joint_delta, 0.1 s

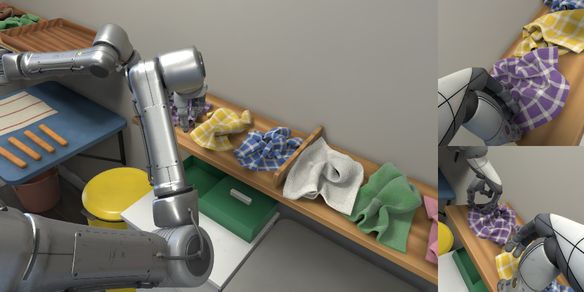R joints 44 18 -25 116 33 -98 21, 641 -46 1171, 7 5 -100, 82 57 9, 45, tips 14 20 134, 25 81 135, 7 81 135, -11 43 71. L joints 49 44 -46 106 44 -72 38, 708 157 1097, 3 -1 -100, -92 39 -3, 17, tips 15 -32 135, 26 -65 135, 7 -65 135, -11 -44 71. Torso joints 876. Base. Camera 137 -571 1637, 62 51 -60, 67 -74 7

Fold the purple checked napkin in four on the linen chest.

R500500500500500500500499t500501501i500500500m500500500r500501499 L497499499500496504501483t504469488i497513495m499512494r500500498 B500500500
